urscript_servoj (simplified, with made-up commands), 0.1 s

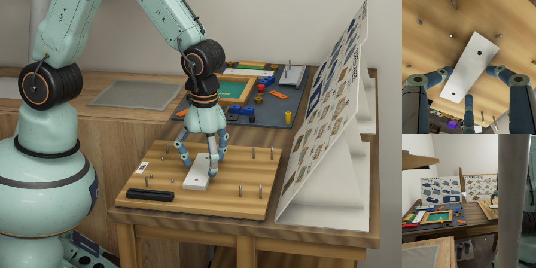R joints 35 11 119 9 43 -20, 315 -225 49, -1 0 -100, 94 -34 -1, 72, tips 0 -43 147, 39 22 147, -39 22 146. Torso joints 207. Base. Camera 150 -1589 766, 10 90 -42, 99 -13 -3
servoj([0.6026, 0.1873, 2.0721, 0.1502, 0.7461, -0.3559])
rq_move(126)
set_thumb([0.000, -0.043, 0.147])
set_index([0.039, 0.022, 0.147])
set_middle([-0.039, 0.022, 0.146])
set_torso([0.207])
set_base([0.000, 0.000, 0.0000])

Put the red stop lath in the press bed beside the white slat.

servoj([0.5746, 0.1573, 2.0240, 0.1329, 0.8210, -0.3083])
rq_move(161)
set_thumb([0.000, -0.031, 0.147])
set_index([0.029, 0.016, 0.147])
set_middle([-0.029, 0.016, 0.146])
